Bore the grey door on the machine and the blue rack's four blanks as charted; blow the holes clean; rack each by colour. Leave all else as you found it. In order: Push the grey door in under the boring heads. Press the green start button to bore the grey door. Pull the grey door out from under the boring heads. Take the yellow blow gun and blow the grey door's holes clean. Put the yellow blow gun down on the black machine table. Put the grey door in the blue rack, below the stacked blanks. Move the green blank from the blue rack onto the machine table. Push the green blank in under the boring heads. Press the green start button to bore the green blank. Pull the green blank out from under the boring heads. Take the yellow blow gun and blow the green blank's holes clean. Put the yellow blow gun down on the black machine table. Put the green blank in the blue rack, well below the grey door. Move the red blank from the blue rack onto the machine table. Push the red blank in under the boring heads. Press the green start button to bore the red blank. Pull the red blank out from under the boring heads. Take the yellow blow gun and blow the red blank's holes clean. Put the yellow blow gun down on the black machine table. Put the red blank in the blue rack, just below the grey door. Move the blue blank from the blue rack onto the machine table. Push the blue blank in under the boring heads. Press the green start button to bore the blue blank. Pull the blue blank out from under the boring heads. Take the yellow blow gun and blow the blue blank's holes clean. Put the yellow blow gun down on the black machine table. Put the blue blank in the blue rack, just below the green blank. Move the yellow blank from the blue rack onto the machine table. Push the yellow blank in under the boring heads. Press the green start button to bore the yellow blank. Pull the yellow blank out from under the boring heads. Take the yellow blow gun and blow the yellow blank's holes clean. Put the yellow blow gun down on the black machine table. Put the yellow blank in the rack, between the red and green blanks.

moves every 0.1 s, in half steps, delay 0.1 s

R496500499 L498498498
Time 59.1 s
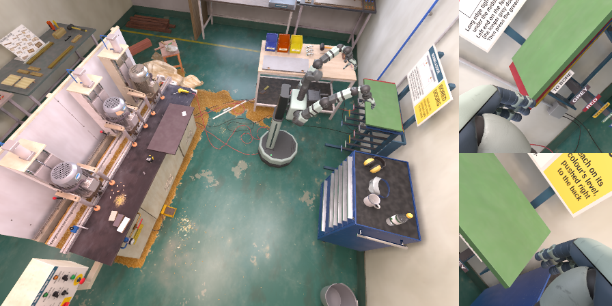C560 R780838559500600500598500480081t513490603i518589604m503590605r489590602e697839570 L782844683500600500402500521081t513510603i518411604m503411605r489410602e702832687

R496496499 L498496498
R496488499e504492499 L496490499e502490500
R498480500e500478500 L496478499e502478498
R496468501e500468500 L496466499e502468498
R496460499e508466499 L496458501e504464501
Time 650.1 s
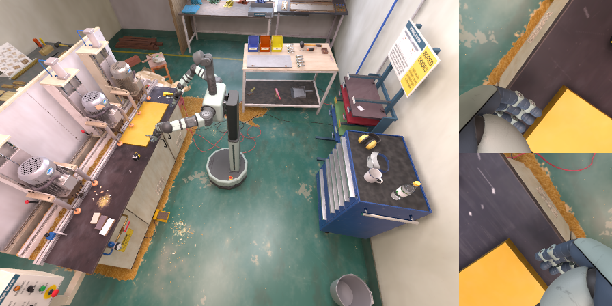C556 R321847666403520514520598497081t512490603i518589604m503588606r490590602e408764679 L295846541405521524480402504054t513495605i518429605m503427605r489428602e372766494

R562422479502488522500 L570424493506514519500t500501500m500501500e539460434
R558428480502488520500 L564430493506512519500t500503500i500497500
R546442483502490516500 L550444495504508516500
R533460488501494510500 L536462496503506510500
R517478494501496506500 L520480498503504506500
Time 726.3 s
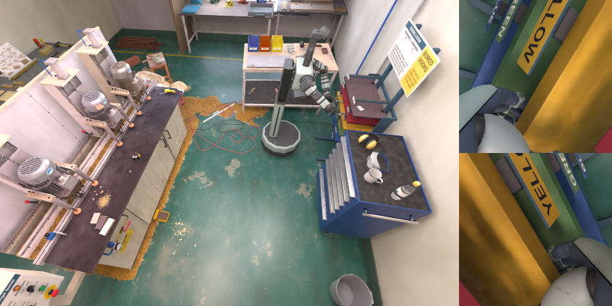C556 R793897637600493497507600497039t513513605i518565606m504565605r490565602e714828598 L801895680593493464492400500038t513486604i518435605m504435605r490435602e744826747

R435500513 L435498513
R441502512 L441500510
R455500509 L457500509
R470500505 L472498505
R486500501 L486498501
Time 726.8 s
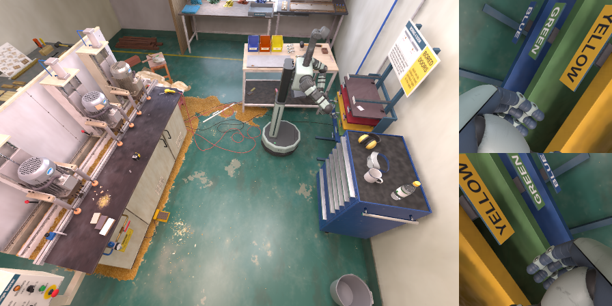C556 R778897640600493498507600497038t513514605i518565606m504564605r490565602e712828595 L786895683593493465492400500038t513486604i518435605m504435605r490435602e743826750

hold
L498498500
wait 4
L498496498
hold
hold
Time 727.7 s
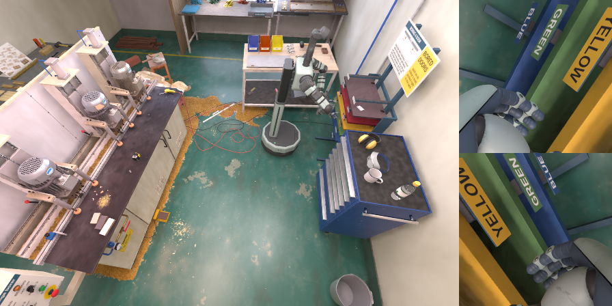C556 R777897640600493498507600497038t513514605i518565606m504564605r490565602e712828596 L786895683593493465492400500038t513486604i518435605m504435605r490435602e743826750

hold
R490498503t500497500i500503500m500503500r500503500 L490500501t500504500i500496500m500496500r499496500
R482498504t500494500i500506500m500507500r500507500 L482498504t500508500i500493500m500493500r499492500
R471496507t500491500i500509500m500510500r500510500 L470496505t500510500i500490500m500490500r500490500
R459496508t500489500i500511500m500511500r500511500 L458496506500502500500t500511500i500489500m500489500r500489500
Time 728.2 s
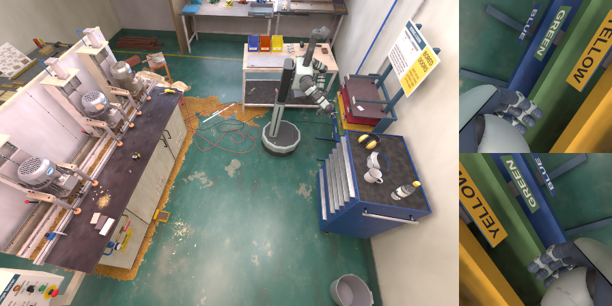C556 R775897641600493498507600497046t512510605i518569606m504569605r490569602e712828596 L783895684593493464492400500048t513491604i518430605m504430605r489430602e743826749

R453494509t500489500i500510500m500510500r500510500 L453494509t500509500i500491500m500491500r500491500
R451492509 L451492511500500498500t500506500
R453490511 L451490509
R459490508 L456490507
R466492506 L466492506
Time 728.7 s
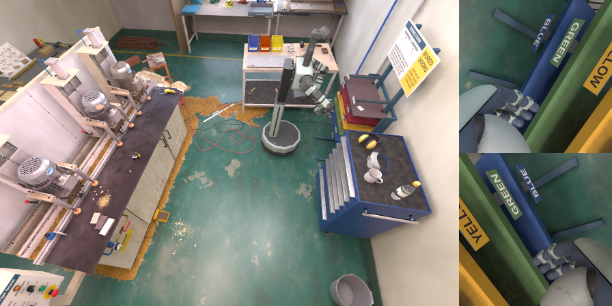C556 R763895643600493498507600497070t512498605i518580606m504580605r490581602e714828598 L771893686593493464492400500069t512502604i518420605m504419605r489419602e745826744

R476494505 L478494504
L488496503
R496498500
hold
hold
hold
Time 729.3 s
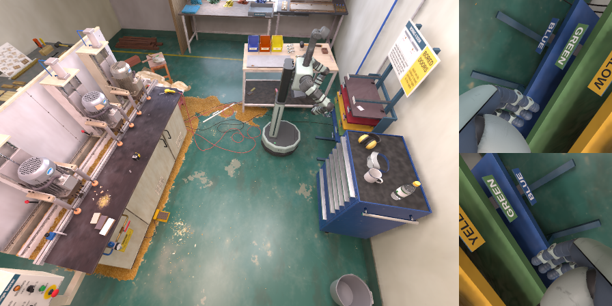C556 R759894644600493498507600497070t512497605i518580606m504580605r490581602e716828602 L767892687593493464492400500070t512502604i518420605m504419605r489419602e745826739

hold
R496498500
L496498502
hold
hold
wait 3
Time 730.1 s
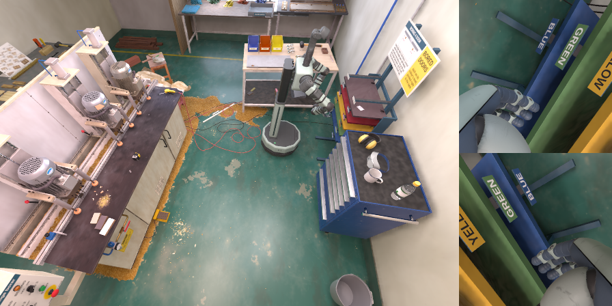C556 R759894644600493498507600497070t512497605i518580606m504580605r490581602e716828602 L767892687593493464492400500070t512502604i518420605m504419605r489419602e745826739

hold
hold
hold
hold
hold
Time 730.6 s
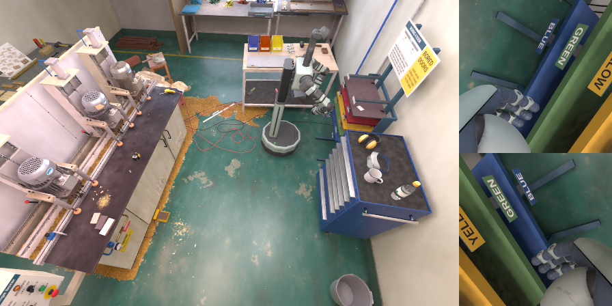C556 R759894644600493498507600497070t512497605i518580606m504580605r490581602e716828602 L767892687593493464492400500070t512502604i518420605m504419605r489419602e745826739

done
